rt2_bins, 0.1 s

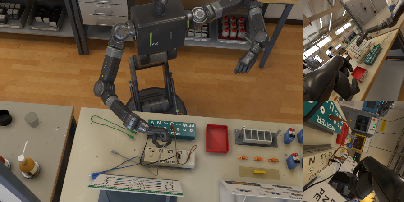R 652 -138 175, 89 21 -41, -18 98 10, 1, tips 19 35 106, 19 56 108, 6 45 63, -10 43 56, -22 42 50. L 358 351 251, 24 -35 -91, -52 74 -43, 10, tips 17 -29 106, 17 -65 108, 6 -43 74, -10 -40 66, -21 -39 60. Base. Camera 1291 -405 1716, -51 15 -85, 26 97 1

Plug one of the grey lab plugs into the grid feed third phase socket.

0 131 131 118 126 128 131 254 128 128 128 128 128 128 128 128 128 128 128 128 128 128 128 128 128 128 128 128 128 226 128 128 128 128 128 128 128 128 128 128 128 128 128 128 128 128 128 128
